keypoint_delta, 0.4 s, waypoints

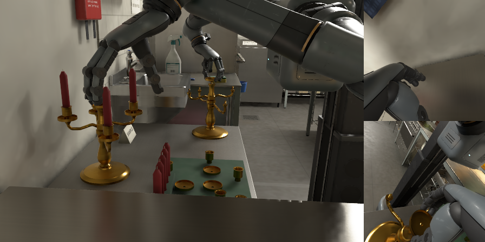R 126 232 1363, 2 100 2, 64 0 -77, 50, tips 17 14 123, 27 80 125, 6 81 124, -14 42 57. L -94 119 556, 0 100 0, 86 0 51, 96, tips 17 13 122, 29 -106 123, 6 -107 125, -18 -107 121. Base. Camera 1280, 0 30 95, 100 -1 0

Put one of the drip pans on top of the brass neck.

R500507500509501489490501511t501509499i499494500m500495499r500499501 L500500500
